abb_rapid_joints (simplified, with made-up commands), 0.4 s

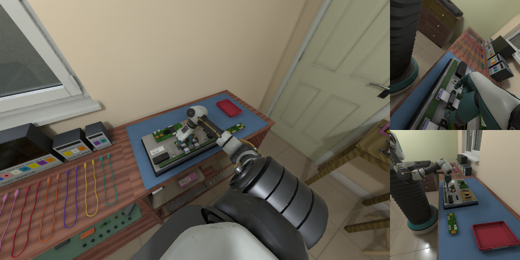R joints 13 41 92 77 -92 -68, 420 -358 89, 0 0 -100, 26 97 0, 38, tips 15 11 125, 15 83 126, 6 44 75, -10 40 66, -21 39 60. Torso joints 409. Base. Head -46 46. Camera 51 -63 713, 48 -50 -72, -72 -70 0
MoveAbsJ [13.3,41.0,92.4,76.6,-91.9,-68.0], v10, fine, tool0;
g_MoveTo 37.8;
Set_thumb [15.2,10.6,124.5];
Set_index [15.3,83.3,125.7];
Set_middle [6.0,43.6,74.5];
Set_ring [-9.9,40.2,66.4];
Set_little [-21.4,39.1,59.9];
Set_torso [409.4];
Set_base [0.0,0.0,0.0];
Set_head [-45.7,45.8];

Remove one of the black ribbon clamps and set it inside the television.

MoveAbsJ [13.3,40.4,91.7,76.0,-91.7,-68.8], v20, fine, tool0;
g_MoveTo 35.6;
Set_thumb [15.2,16.5,124.5];
Set_index [15.3,77.9,125.7];
Set_middle [6.0,43.8,74.2];
Set_ring [-9.9,40.2,66.5];
Set_little [-21.2,39.1,60.0];
